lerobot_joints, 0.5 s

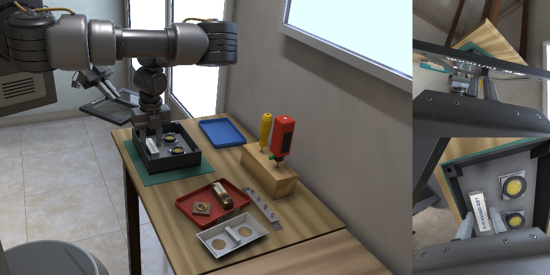R joints 90 33 -114 130 -71 -15 -66, 379 -225 44, 0 0 -100, 94 -35 0, 36. L joints 65 36 -91 132 -29 -31 80, 390 -9 121, 21 -79 -58, 96 27 -1, 11. Torso joints 717. Base. Camera -219 -1026 658, 63 59 -50, 71 -70 6
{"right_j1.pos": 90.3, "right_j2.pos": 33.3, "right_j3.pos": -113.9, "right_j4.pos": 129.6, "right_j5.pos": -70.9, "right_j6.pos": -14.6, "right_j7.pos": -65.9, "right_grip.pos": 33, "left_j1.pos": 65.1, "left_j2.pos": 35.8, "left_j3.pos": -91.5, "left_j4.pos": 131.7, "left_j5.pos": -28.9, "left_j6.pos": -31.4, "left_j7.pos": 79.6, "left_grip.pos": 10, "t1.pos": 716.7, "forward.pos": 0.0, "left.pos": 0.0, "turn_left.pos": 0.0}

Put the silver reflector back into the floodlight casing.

{"right_j1.pos": 95.6, "right_j2.pos": 36.3, "right_j3.pos": -113.4, "right_j4.pos": 133.7, "right_j5.pos": -71.9, "right_j6.pos": -10.4, "right_j7.pos": -59.0, "right_grip.pos": 33, "left_j1.pos": 64.7, "left_j2.pos": 35.9, "left_j3.pos": -91.4, "left_j4.pos": 131.6, "left_j5.pos": -28.4, "left_j6.pos": -31.5, "left_j7.pos": 79.0, "left_grip.pos": 0, "t1.pos": 718.3, "forward.pos": 0.2, "left.pos": 0.0, "turn_left.pos": 0.0}
